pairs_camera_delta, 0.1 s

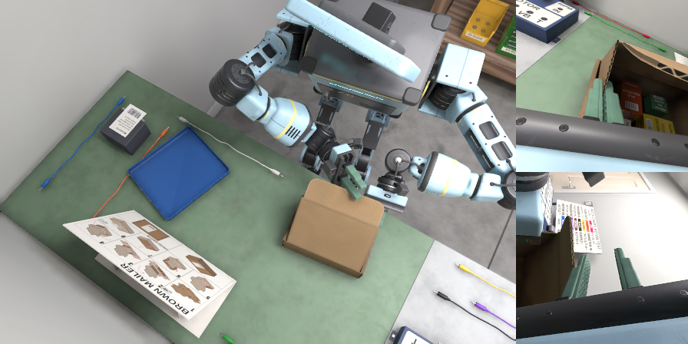R 268 48 1043, 42 72 -55, 7 -63 -77, 35. L 330 168 1124, -32 95 2, -94 -32 11, 2. Base. Camera 1232, -5 -41 -91

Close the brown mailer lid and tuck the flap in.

R: position x=+1 y=-1 z=+7 rotation rx=-7.3 ry=-3.6 rz=+0.5 grip=+1 | L: position x=+3 y=-2 z=+0 rotation rx=+2.4 ry=+2.1 rz=+0.7 grip=+20 | base forward=+0 left=+0 turn_left=+0.0
